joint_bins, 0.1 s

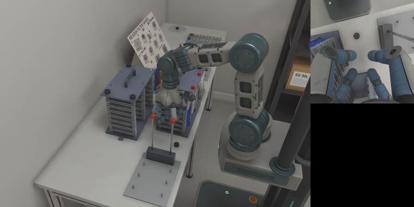R joints -79 93 4 116 0 61 -46, 396 89 172, -3 1 -100, 84 54 -2, 39, tips 0 -29 157, 28 0 157, 0 29 158, -28 0 157. Torso joints 577. Base. Camera 166 965 951, 25 -75 -62, -95 -32 1

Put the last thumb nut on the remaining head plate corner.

127 133 132 140 127 111 116 61 128 128 128 128 128 128 128 128 128 128 128 128 128 128 128 128
